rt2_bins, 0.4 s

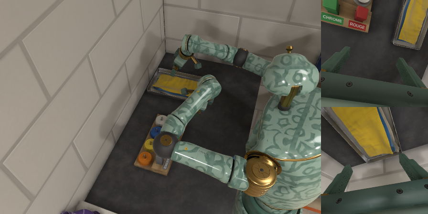R 648 -201 992, 38 -12 -92, 5 99 -11, 101. L 449 -34 986, 30 -25 -92, 19 -93 31, 101. Base. Camera 99 747 1987, 38 -52 -77, -85 -53 -5

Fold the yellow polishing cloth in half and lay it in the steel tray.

0 112 118 135 136 133 112 0 116 155 138 152 139 127 1 128 128 128
